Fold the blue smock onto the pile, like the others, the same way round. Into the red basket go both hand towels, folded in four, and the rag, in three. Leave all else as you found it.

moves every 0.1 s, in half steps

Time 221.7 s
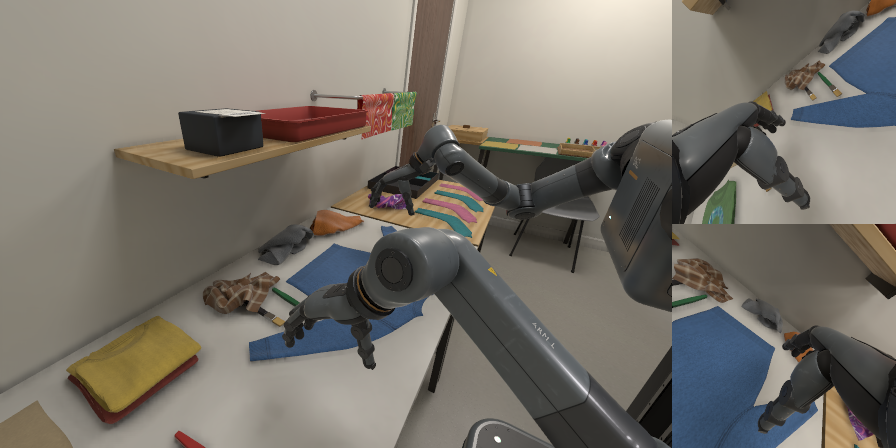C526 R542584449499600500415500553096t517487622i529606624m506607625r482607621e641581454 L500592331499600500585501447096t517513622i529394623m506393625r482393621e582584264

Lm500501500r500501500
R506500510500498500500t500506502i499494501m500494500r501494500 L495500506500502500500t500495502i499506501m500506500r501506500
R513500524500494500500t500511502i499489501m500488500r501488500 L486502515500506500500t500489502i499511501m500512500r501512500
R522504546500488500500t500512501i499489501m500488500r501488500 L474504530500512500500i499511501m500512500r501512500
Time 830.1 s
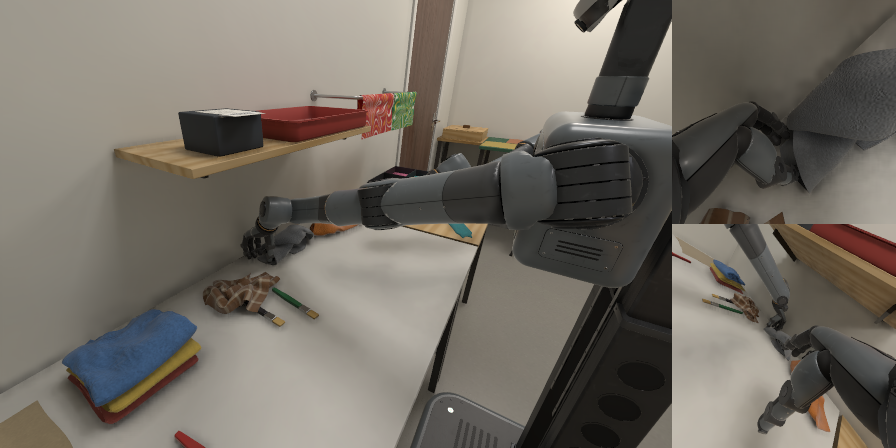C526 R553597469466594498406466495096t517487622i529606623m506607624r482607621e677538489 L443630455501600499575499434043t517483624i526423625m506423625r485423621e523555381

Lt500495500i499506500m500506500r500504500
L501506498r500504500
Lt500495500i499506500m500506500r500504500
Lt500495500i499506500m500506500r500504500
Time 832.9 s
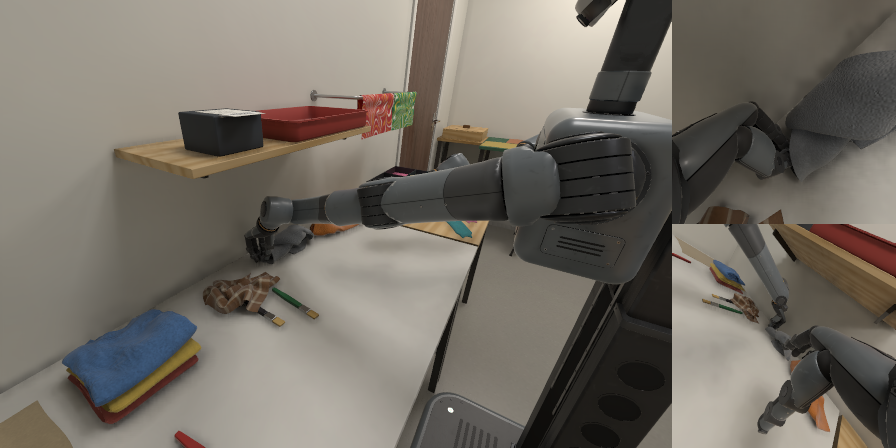C526 R554597469466594498406466495096t517487622i529606623m506607624r482607621e678538489 L444630455501600499575499434000t515466623i524449625m506450625r487453621e521555377

hold
L502510496
hold
L503508495
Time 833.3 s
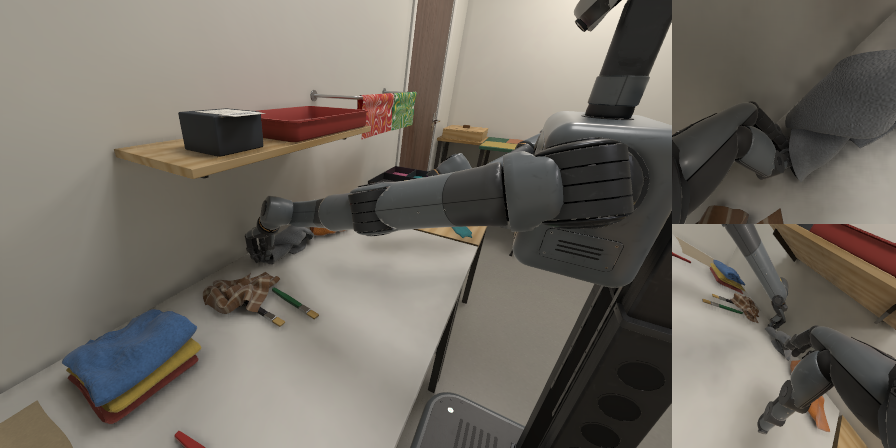C526 R554597469466594498406466495096t517487622i529606623m506607624r482607621e677538489 L444630455501600499576499434000t515466623i524449625m506450625r487453621e519555374

L503508495
hold
L502510496
hold
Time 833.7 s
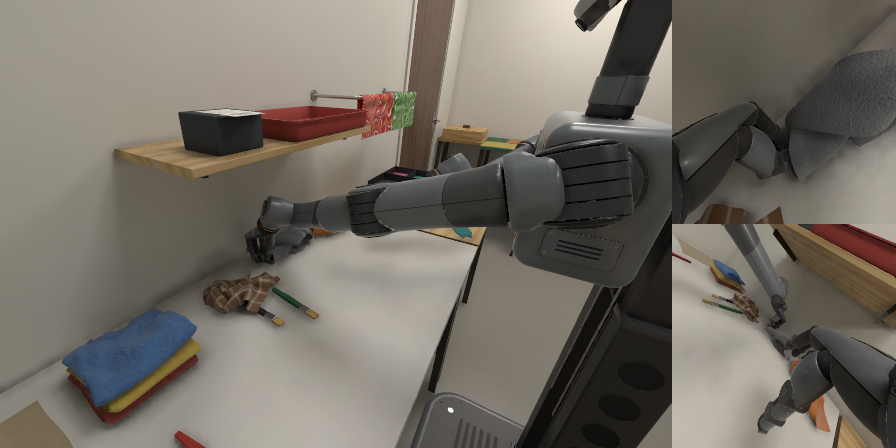C526 R553597469466594498406466495096t517487622i529606623m506607624r482607621e677538489 L444630454501600499576499434000t515466623i524449625m506450625r487453621e518555373

L502508496
hold
hold
hold
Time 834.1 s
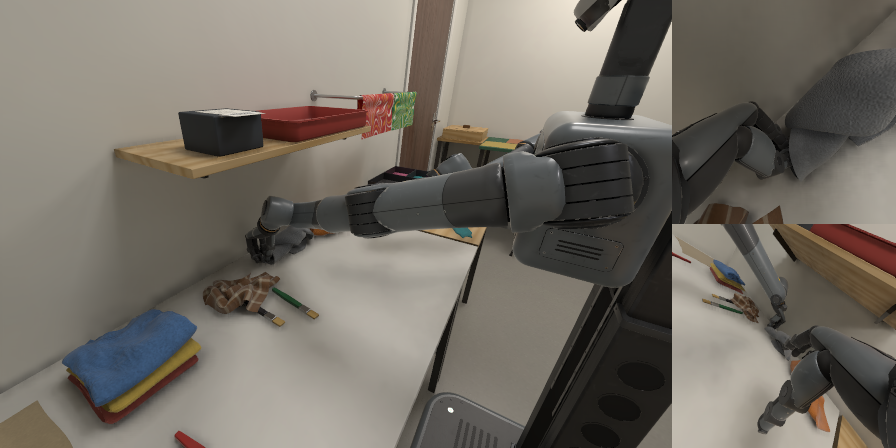C526 R553597469466594498406466495096t517487622i529606623m506607624r482607621e677538489 L444630454501600499576499434000t515466623i524449625m506450625r487453621e517555372

hold
L504496497501498503500
L509482495504498506500
L517462493507500508500
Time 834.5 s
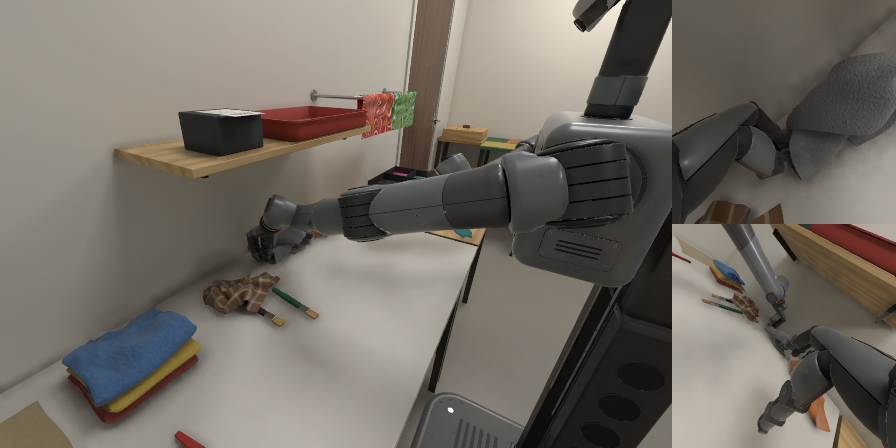C526 R553597469466594498406466495096t517487622i529606623m506607624r482607621e678538489 L446628454498600501576502435000t515466623i524449625m506450625r487453621e514554367

L529448492510500512500
L542450492512502512500
L551458492512506512500
L554462491512508512500
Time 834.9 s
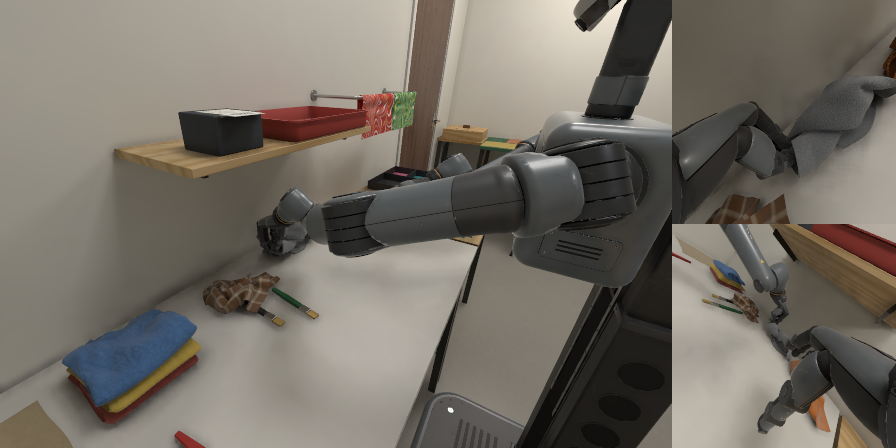C526 R553597469466594498406466495096t517487622i529606623m506607624r482607621e677538489 L455617452489599509574515434000t515466623i524449625m506450625r487453621e507551350

L555466492512506512500
L556468490513506511500
L554468489513506511500
L553466488511508510500e498498454
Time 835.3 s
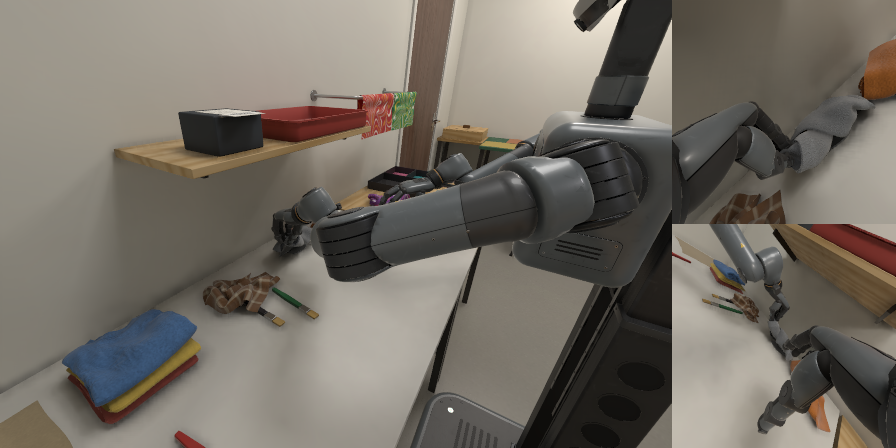C526 R553597469466594498406466495096t517487622i529606623m506607624r482607621e677538489 L467610450480596519569527433000t515466623i524449625m506449625r487453621e507553337

L554466486509508509500
L552466485509508509500
L552468485510508507500
L553466484510508507500
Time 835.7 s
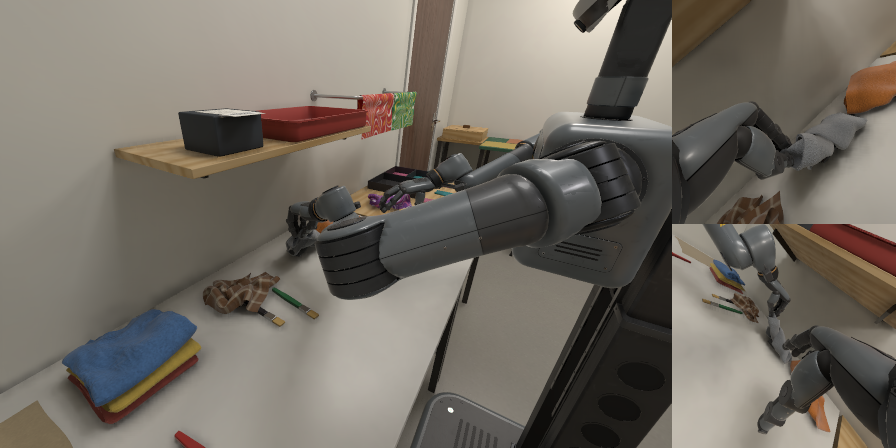C526 R553597469466594498406466495096t517487622i529606623m506607624r482607621e677538489 L478603447476593527563536431000t515465623i524449625m506449625r487453621e507553329

L553466484509508509500
L550464485509510509500m500514492e504494469
L548462484510508507500t507459478e504492469
L546460485508508506500e504490469
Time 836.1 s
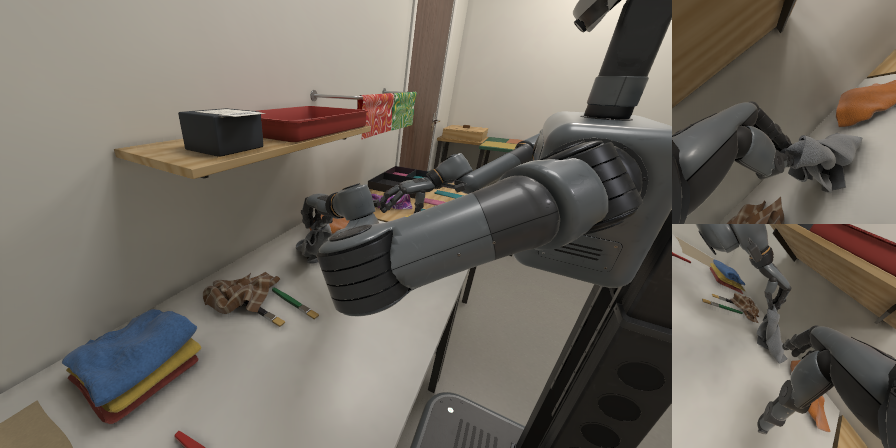C526 R553597469466594498406466495096t517487622i529606623m506607624r482607621e677538489 L489594444472589535556545431000t516464623i524448625m506449625r487453621e508552321

L545458486508508506500e503490475
L543454485506508505500
L543454485505506503500
L540452486504506502500
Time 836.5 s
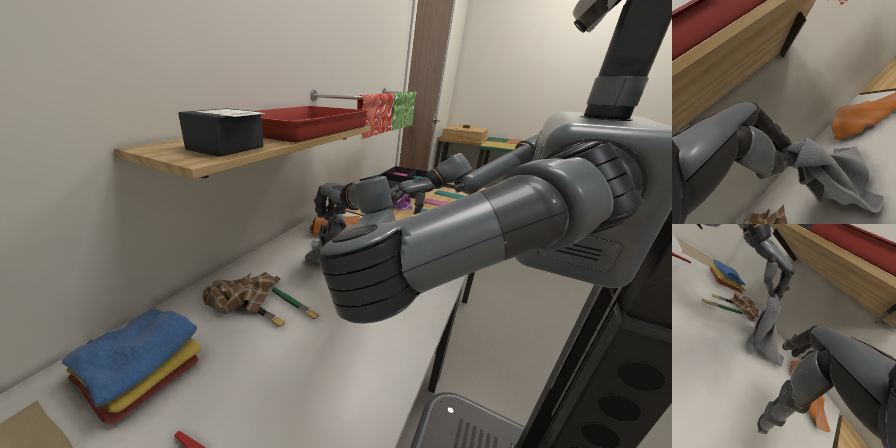C526 R553597469466594498406466495096t517487622i529606623m506607624r482607621e677538489 L498584441471587541551550430000t515464623i524448625m506449625r487453621e509549315

L539452488504508502500
L537450487504508504500
L536450486504506504500e501476485
L533448487505506503500e500468487
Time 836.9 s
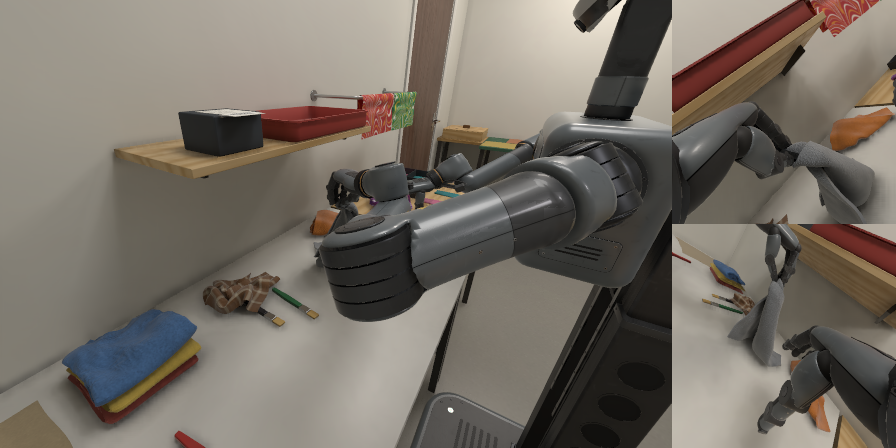C526 R553597469466594498406466495096t517487622i529606623m506607624r482607621e677538489 L506573438471584545546554429000t515464623i524448625m506449625r487453621e509545312

L530444488505506503500e501470485
L528444489504508502500
L526442488504508502500
L521440488504506502500
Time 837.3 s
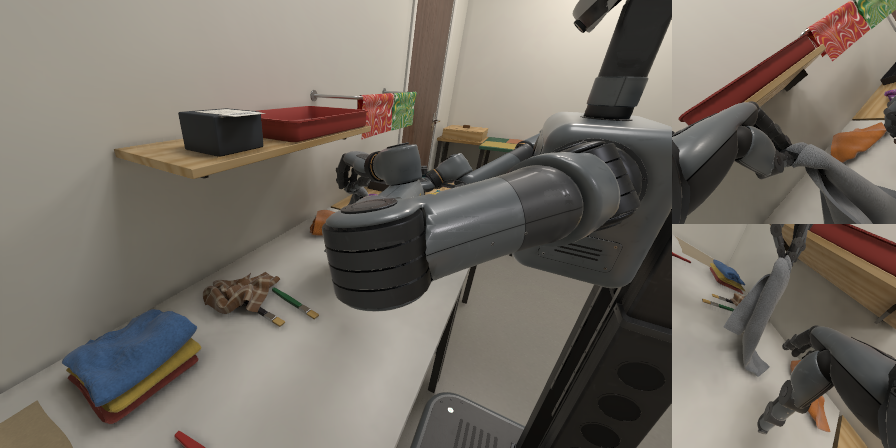C526 R553597469466594498406466495096t517487622i529606623m506607624r482607621e677538489 L512561436472582549541557429000t515464623i524448625m506449625r487453621e509538308

L521442493503506504500
L530458506503508504500e505568513
L518474504e525672530
L495482493501498498500e549698540
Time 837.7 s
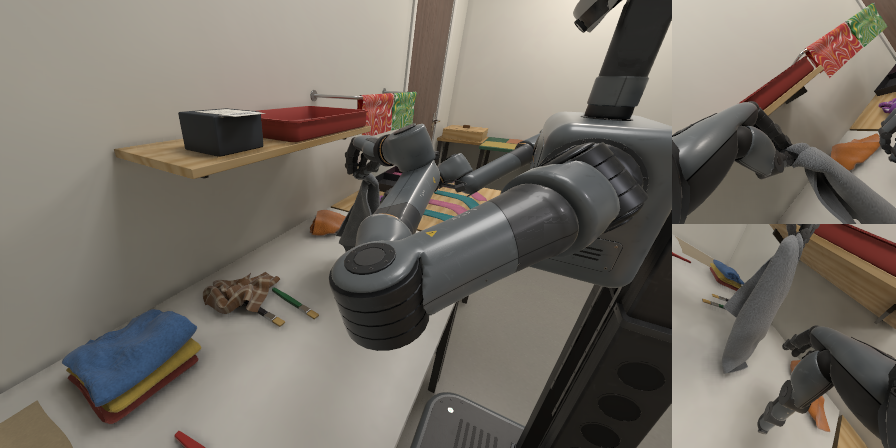C526 R553597469466594498406466495096t517487622i529606623m506607624r482607621e678538489 L516552436472581551538558428000t515464623i524448625m506449625r487453621e511552310

L488484488e562662551
L496484489e564630560
L503484495e559600565
L505482498502500501500e556578568
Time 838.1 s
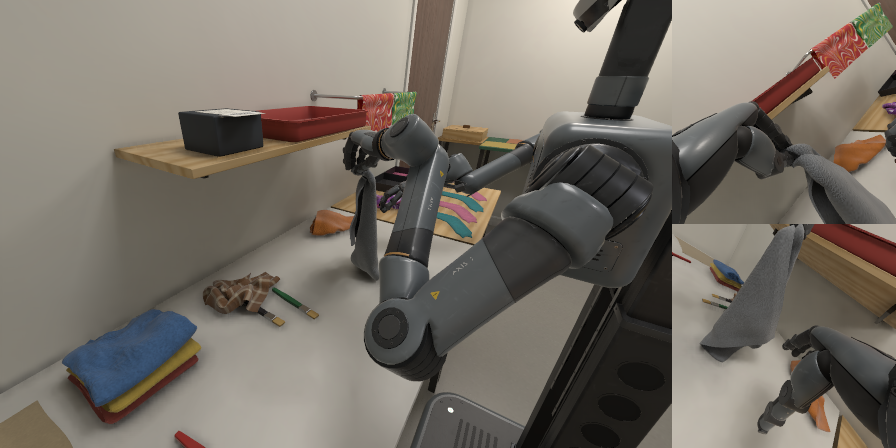C526 R553597469466594498406466495096t517487622i529606623m506607624r482607621e677538489 L515549434472581551539558429000t515464623i524448625m506449625r487453621e524581322

L505470498e569576594
L507454495502502501500e579568624
L512442493501504503500e564536623
L514438494501504503500e529504599
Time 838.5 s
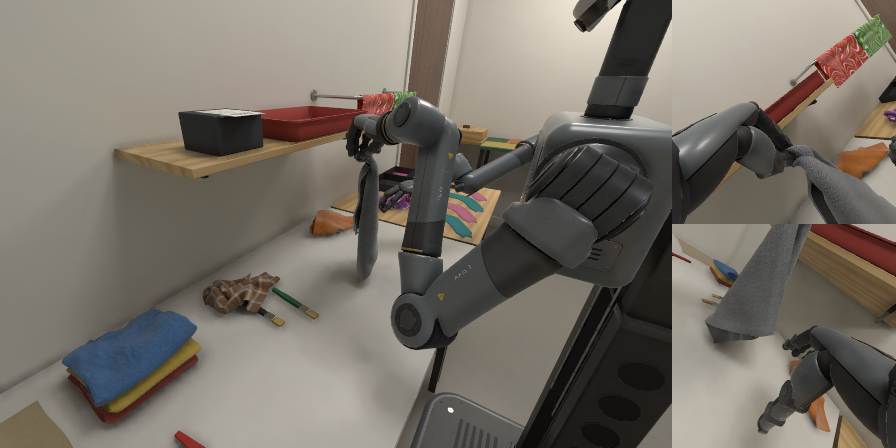C526 R553597469466594498406466495096t517487622i529606623m506607624r482607621e677538489 L517539432473580553537560429000t515464623i524448625m506449625r487453621e539594344

L512436495502504501500e491478572
L506436496502504501500e455460538
L502442496e437452509
L502456496502500501500e451462500
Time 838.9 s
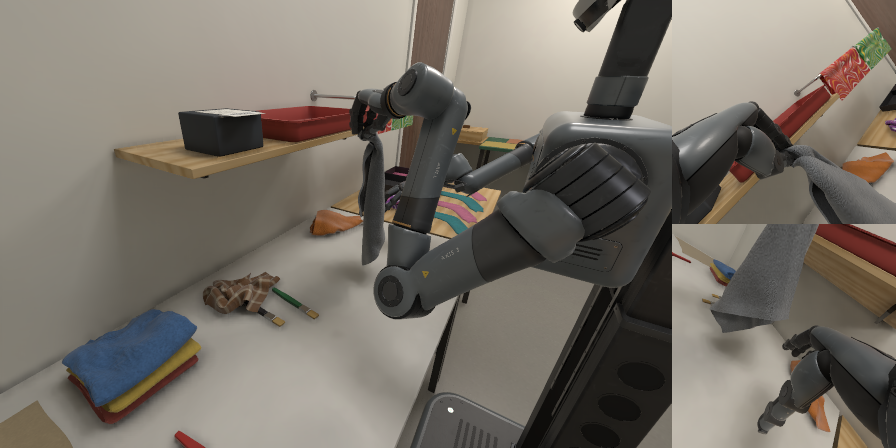C526 R553597469466594498406466495096t517487622i529606623m506607624r482607621e677538489 L518526432473579554535561429000t515464623i524448625m506449625r487453621e532586354

L503474499502502501500
L502488501
hold
hold
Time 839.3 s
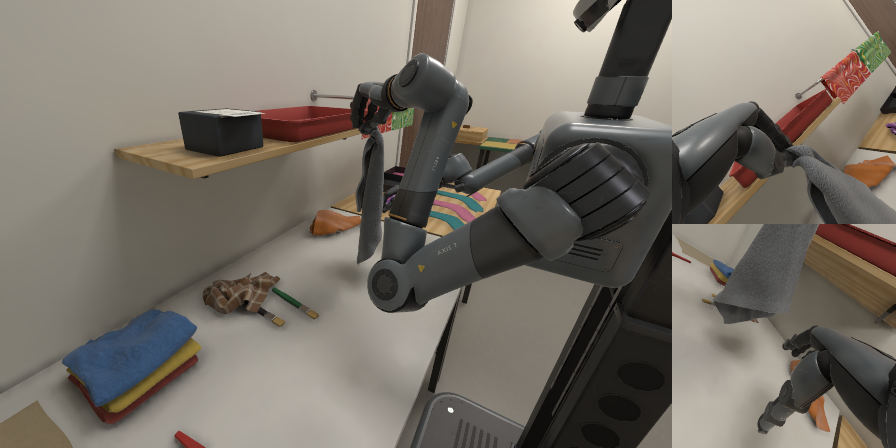C526 R553597469466594498406466495096t517487622i529606623m506607624r482607621e677538489 L518524432473579555534561429000t515464623i524448625m506449625r487453621e529584355

hold
hold
hold
hold
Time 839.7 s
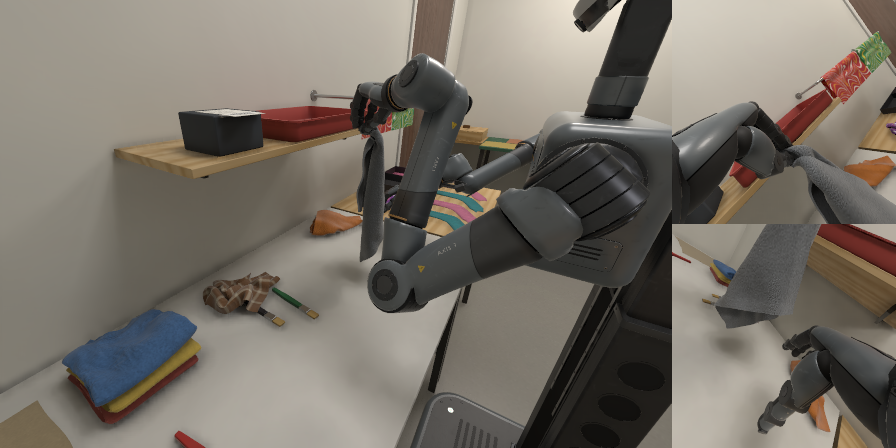C526 R553597469466594498406466495096t517487622i529606623m506607624r482607621e677538489 L518524432473579555534561429000t515464623i524448625m506449625r487453621e529584355

hold
hold
hold
hold
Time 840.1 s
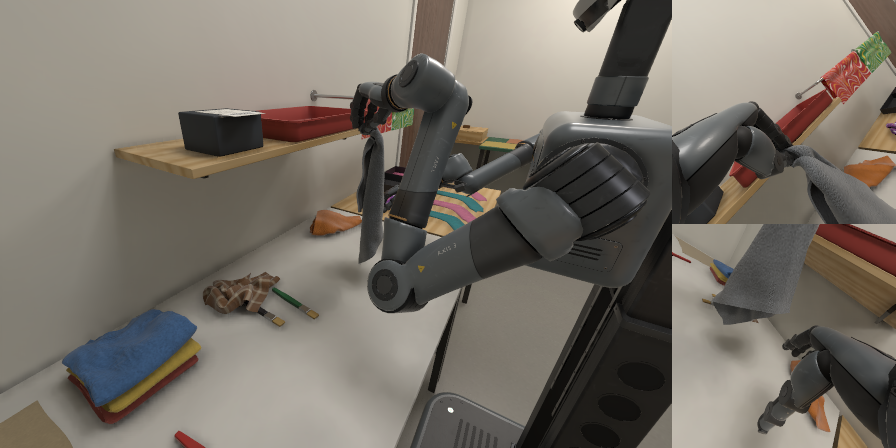C526 R553597469466594498406466495096t517487622i529606623m506607624r482607621e677538489 L518524432473579555534561429000t515464623i524448625m506449625r487453621e529584355

hold
hold
hold
hold
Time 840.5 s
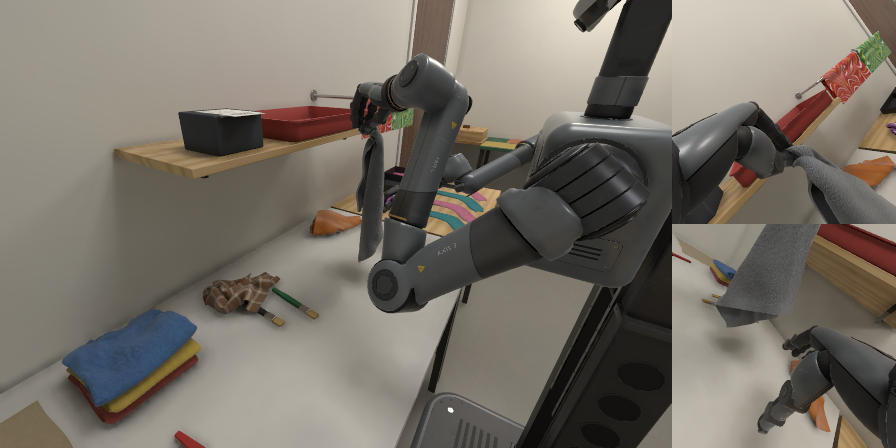C526 R553597469466594498406466495096t517487622i529606623m506607624r482607621e677538489 L518524432473579555534561429000t515464623i524448625m506449625r487453621e529584355

hold
hold
hold
hold
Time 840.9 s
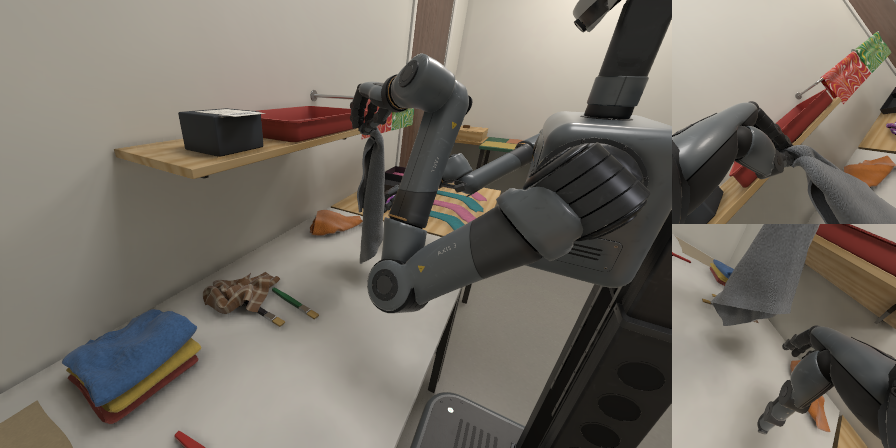C526 R553597469466594498406466495096t517487622i529606623m506607624r482607621e677538489 L518524432473579555534561429000t515464623i524448625m506449625r487453621e529584355

hold
hold
hold
hold
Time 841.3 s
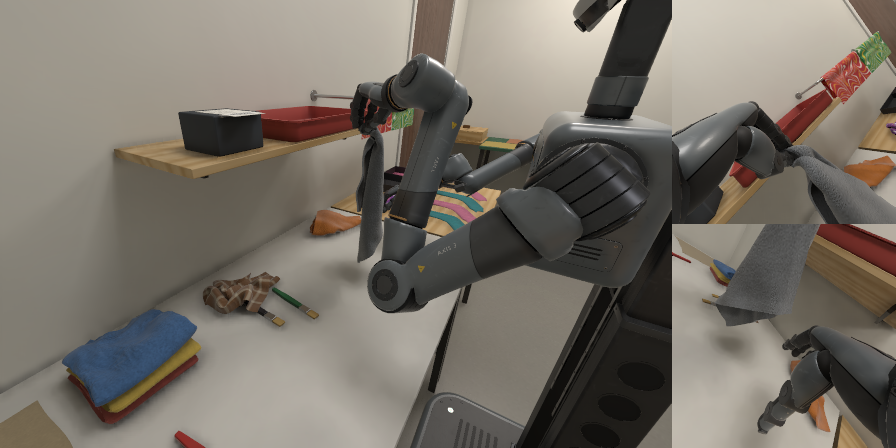C526 R553597469466594498406466495096t517487622i529606623m506607624r482607621e677538489 L518524432473579555534561429000t515464623i524448625m506449625r487453621e529584355

hold
hold
hold
hold
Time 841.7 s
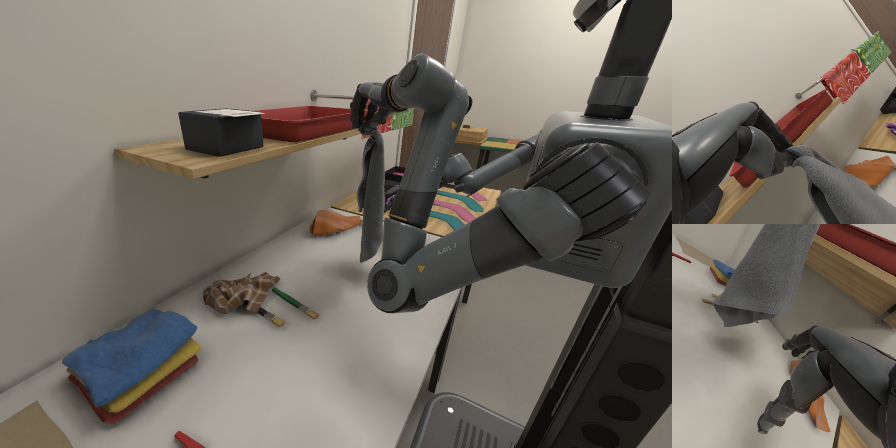C526 R553597469466594498406466495096t517487622i529606623m506607624r482607621e677538489 L518524432473579555534561429000t515464623i524448625m506449625r487453621e529584355

hold
hold
hold
hold
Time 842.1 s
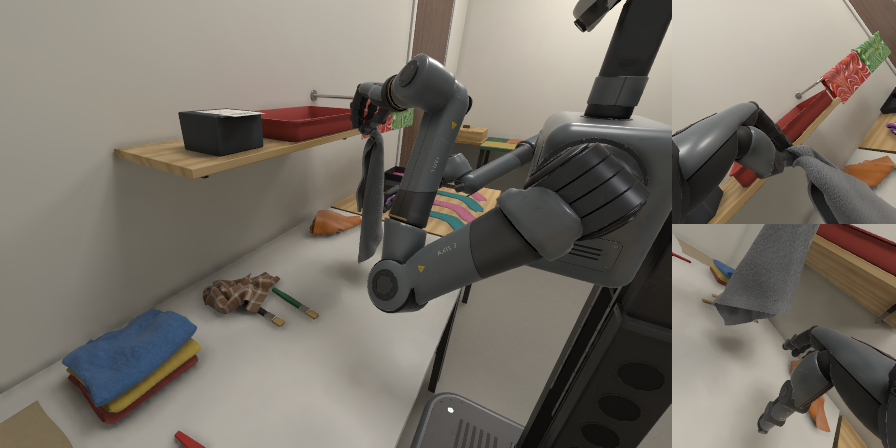C526 R553597469466594498406466495096t517487622i529606623m506607624r482607621e677538489 L518524432473579555534561429000t515464623i524448625m506449625r487453621e529584355

hold
hold
hold
hold
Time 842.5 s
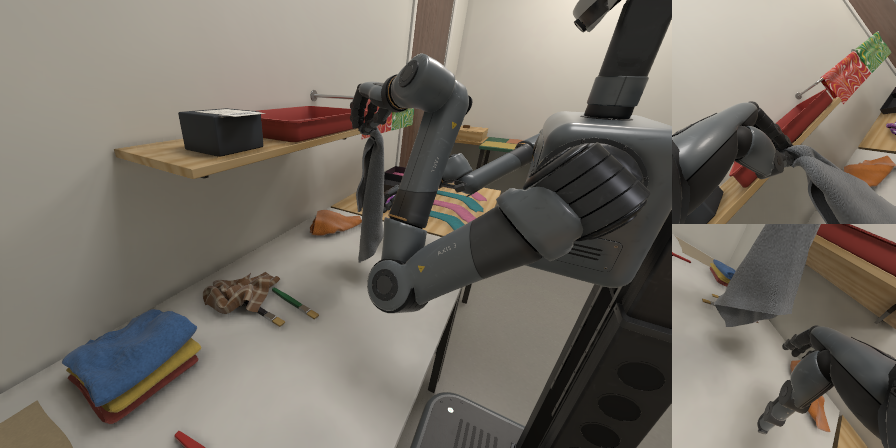C526 R553597469466594498406466495096t517487622i529606623m506607624r482607621e677538489 L518524432473579555534561429000t515464623i524448625m506449625r487453621e529584355

hold
hold
hold
hold
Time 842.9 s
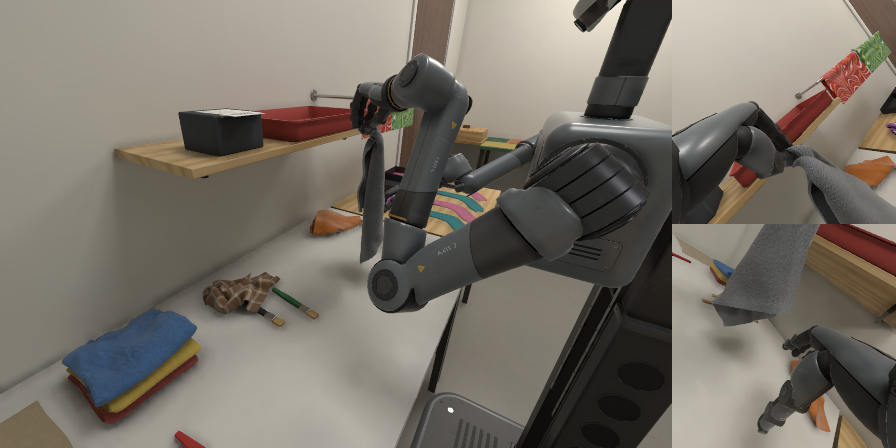C526 R553597469466594498406466495096t517487622i529606623m506607624r482607621e677538489 L518524432473579555534561429000t515464623i524448625m506449625r487453621e529584355

hold
hold
hold
hold
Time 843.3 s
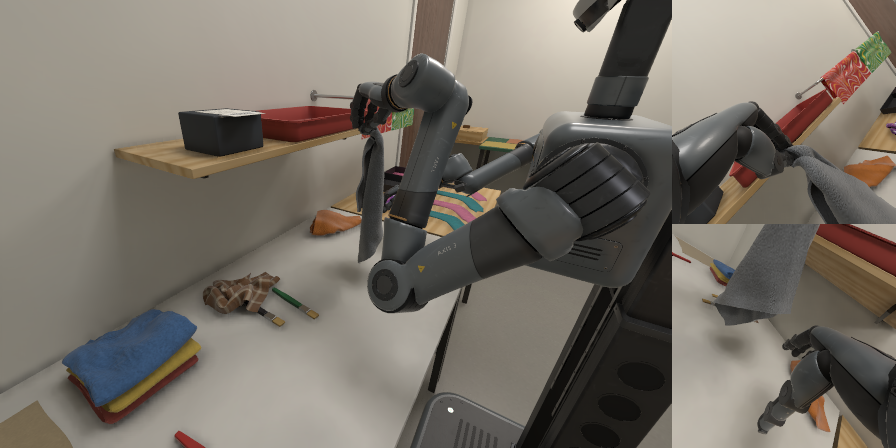C526 R553597469466594498406466495096t517487622i529606623m506607624r482607621e677538489 L518524432473579555534561429000t515464623i524448625m506449625r487453621e529584355

hold
hold
hold
hold
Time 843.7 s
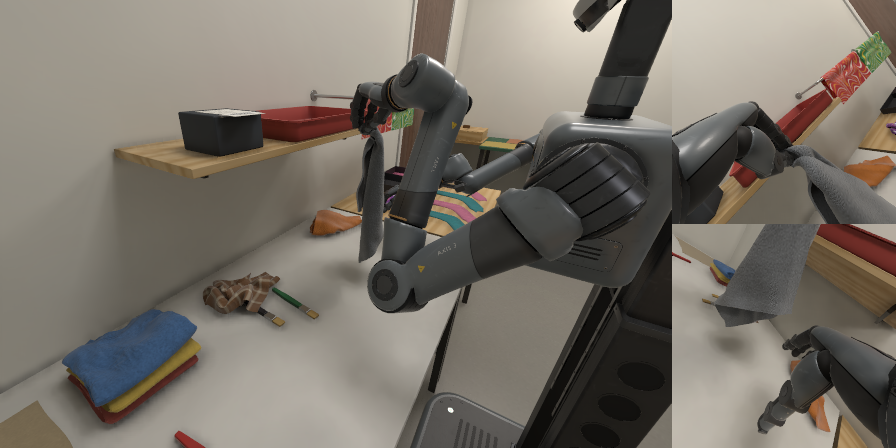C526 R553597469466594498406466495096t517487622i529606623m506607624r482607621e677538489 L518524432473579555534561429000t515464623i524448625m506449625r487453621e529584355

hold
hold
hold
hold
hold
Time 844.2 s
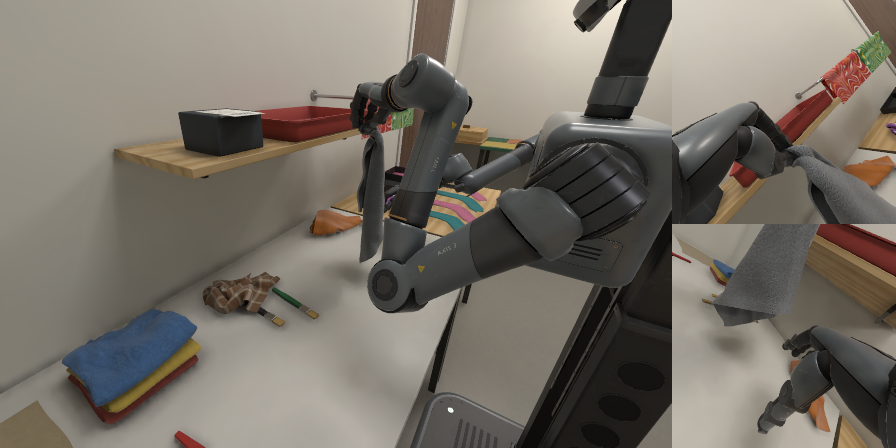C526 R553597469466594498406466495096t517487622i529606623m506607624r482607621e677538489 L518524432473579555534561429000t515464623i524448625m506449625r487453621e529584355

hold
hold
hold
hold
hold
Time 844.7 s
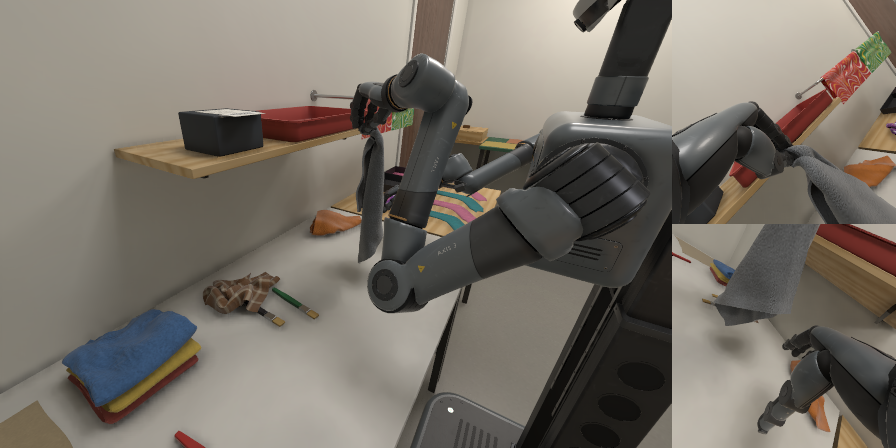C526 R553597469466594498406466495096t517487622i529606623m506607624r482607621e677538489 L518524432473579555534561429000t515464623i524448625m506449625r487453621e529584355

R496496496496502500500t500505501i500495501m500494500r500495500 L497500496500504500500
R491492491490502497500t500510502i499490502m500488501r501489500 L494502495500508500500
R486488488486504497500t500511502i499489501m500487501r501489500 L487504494500512500500
R483486485481506497500t500512501i499488500m500488500r501489500 L484504492500516500500
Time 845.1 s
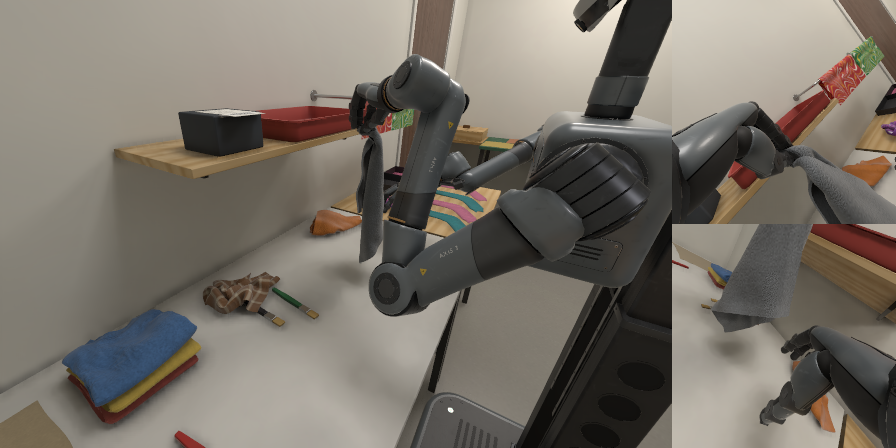C526 R552596468467594493406467499085t517495624i528597625m506597625r483597621e676538490 L517524431476579556530561427000t515464623i524449625m506449625r487453621e530585354

R479482483478506496500t500512500i499490500m500489500r501489500 L485504490500520500500
R479482483478504496500t500510500i499490500m500489500r501489500 L485502490500520500500
R479482483479504497500t500510500i499489500m500488500r501489500 L485502490500518500500
R479484483479506498500t500511500i499490500m500489500r501488500 L485504490501518498500
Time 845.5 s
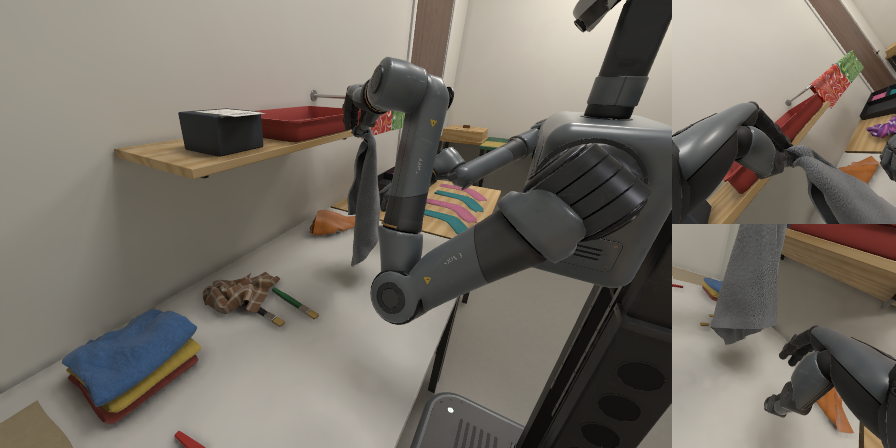C526 R547592463469593478405470508058t517508624i527583625m506583625r484584621e671537493 L514525429484579559520561423000t515464623i524449625m506449625r487453621e531586352

R481484484477506497500t500509500i500496500m500495500r500495500 L484504492501518498500
R481484484478506496500t500502500i500499500m500499500r500495500 L484502492500518500500
R481482484479506497500t500507499i499493499m500496499 L484502492500518500500
R481484484479504497500t499500500i500497500m500498500 L485504490500520500500
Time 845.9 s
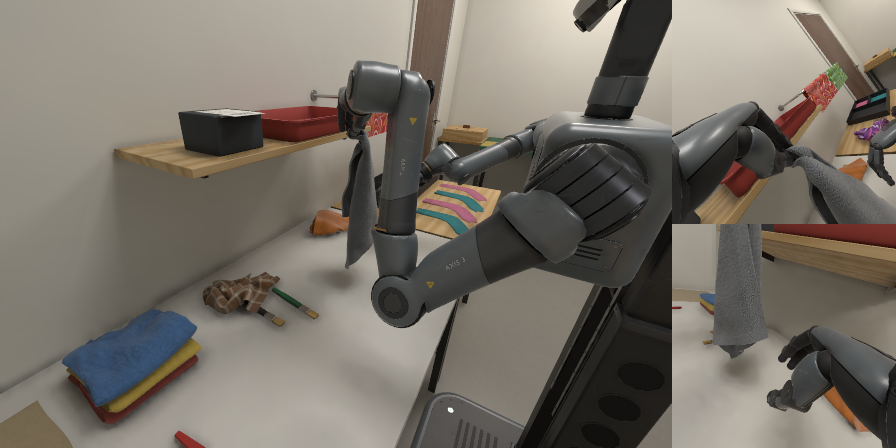C526 R543588459470589464405475517044t517516624i526577625m506577625r485576621e667539495 L511526427493579561510561421000t515464623i524449625m506449625r487453621e530586351

R479484483479504497500t500504499i500497499m500497499 L485504490500520500500
R479484483478506496500t499500500i500501500m500501500 L485502490500518500500
R482484482477506497500 L484502492500518500500
R482484482479506498500t500499500m500501500 L484504492500518500500
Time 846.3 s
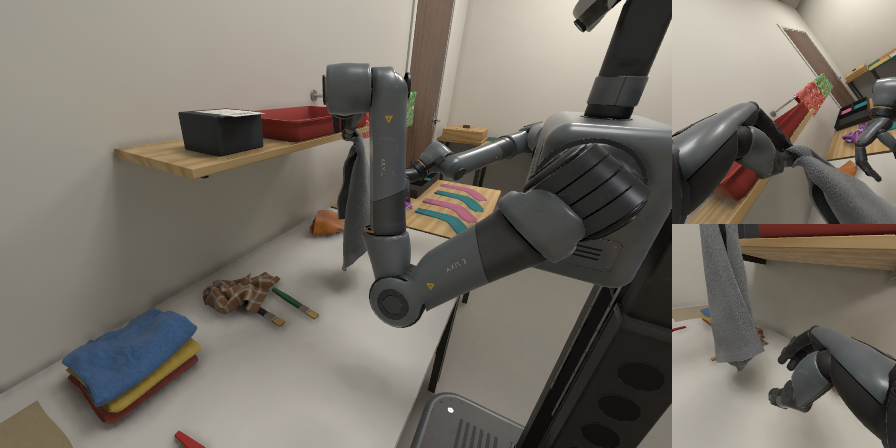C526 R539585455471582451405481524040t517519623i526575625m506575624r485576621e663542496 L508527425501579561498561421000t515464623i524449625m506449625r487453621e529585351

R481484484479506497500 L485504490500518500500t508459478
R479484483478506496500 L485502490500518500500
R479484483478506496500 L484504492500520500500
R481484484479504498500 L484504492500520500500
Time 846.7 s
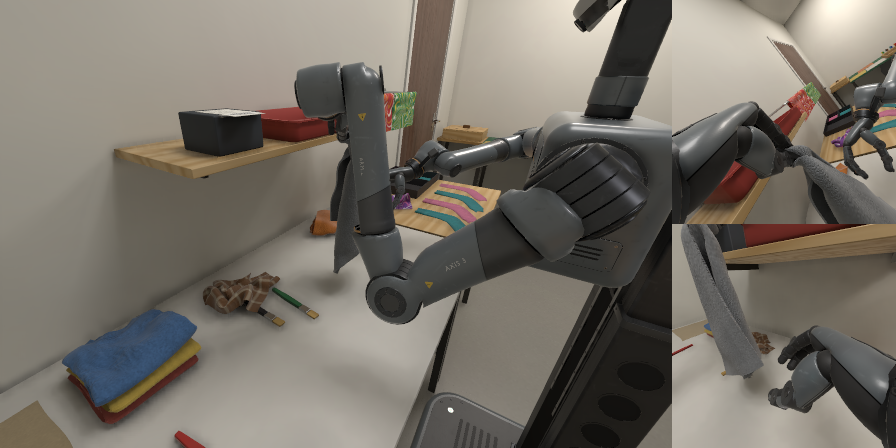C526 R534581451471574439405488530041t517518623i526575625m506575624r485576621e659546497 L504527424510579560487561422000t515464623i524449625m506449625r487453621e527583351

R482484482479504498500 L484504492500518500500
R482484482479506497500 L484502492500518500500
R482484482478506496500 L486502493501518498500
R481484484479506497500 L486504493500518500500
